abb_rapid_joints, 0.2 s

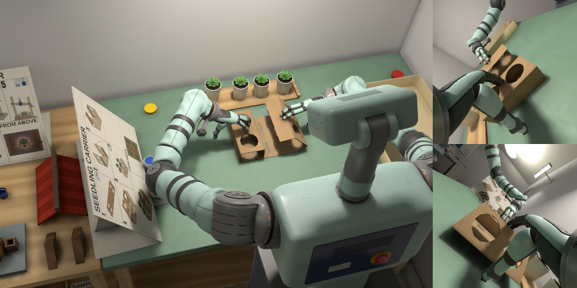R joints 42 31 -27 63 136 -84 -62, 520 -108 59, 1 54 -84, 2 84 54, 81, tips 13 -17 100, 18 96 100, 3 98 102. L joints 52 37 -43 72 119 -80 -43, 524 111 56, 0 -11 -99, 2 99 -11, 81, tips 13 14 102, 18 -92 103, 4 -93 104. Torso joints 269. Base. Camera -426 414 1363, 57 -15 -81, -24 -97 1
T_ROB_R: MoveAbsJ [42.0,30.9,-27.0,62.8,136.5,-84.2,-61.8], vmax, fine, tool0;
T_ROB_R: g_MoveTo 80.6;
T_ROB_R: Set_thumb [12.8,-16.8,99.8];
T_ROB_R: Set_index [17.6,95.8,100.1];
T_ROB_R: Set_middle [3.1,97.7,101.8];
T_ROB_L: MoveAbsJ [52.5,36.8,-43.3,71.6,118.6,-80.3,-43.0], vmax, fine, tool0;
T_ROB_L: g_MoveTo 80.6;
T_ROB_L: Set_thumb [13.1,13.6,101.5];
T_ROB_L: Set_index [18.1,-91.9,102.8];
T_ROB_L: Set_middle [3.6,-92.8,103.5];
Set_torso [269.0];
Set_base [0.0,0.0,0.0];

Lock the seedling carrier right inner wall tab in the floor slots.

T_ROB_R: MoveAbsJ [41.8,25.5,-23.9,53.2,142.2,-88.4,-69.6], vmax, fine, tool0;
T_ROB_R: Set_thumb [12.7,-17.0,99.8];
T_ROB_R: Set_index [17.6,95.6,101.2];
T_ROB_R: Set_middle [3.1,97.3,102.0];
T_ROB_L: MoveAbsJ [52.9,36.4,-44.2,71.0,117.6,-80.5,-42.3], vmax, fine, tool0;
T_ROB_L: Set_thumb [13.0,13.8,101.4];
T_ROB_L: Set_middle [3.5,-90.9,105.1];
Set_base [0.0,0.1,0.0];
